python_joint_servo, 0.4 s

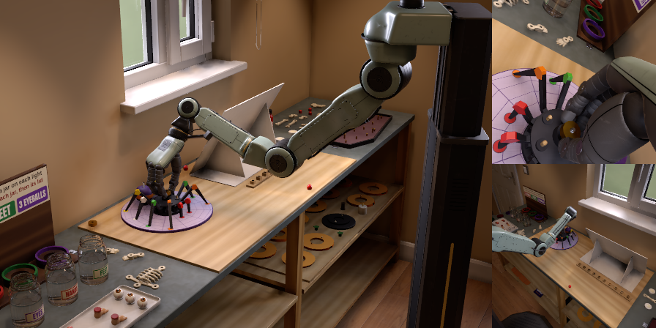R joints 21 39 75 35 -99 -61, 714 -117 84, -1 0 -100, 64 77 0, 17, tips 19 38 148, 31 74 150, 8 74 150, -13 52 68. Torso joints 548. Base. Camera 281 1857 979, 9 -92 -37, -100 -10 1
arm.servo_j([0.375, 0.682, 1.303, 0.618, -1.724, -1.066])
arm.gripper.move(0.017)
arm.move_thumb(0.019, 0.038, 0.148)
arm.move_index(0.031, 0.074, 0.150)
arm.move_middle(0.008, 0.074, 0.150)
arm.move_ring(-0.013, 0.052, 0.068)
torso.move(0.548)
base.move(0.000, 0.000, 0.000)

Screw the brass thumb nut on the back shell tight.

arm.servo_j([0.303, 0.514, 1.610, 0.301, -1.555, -0.439])
arm.gripper.move(0.002)
arm.move_thumb(0.020, 0.048, 0.145)
arm.move_index(0.030, 0.067, 0.148)
arm.move_middle(0.008, 0.067, 0.147)
base.move(0.000, 0.000, -0.001)
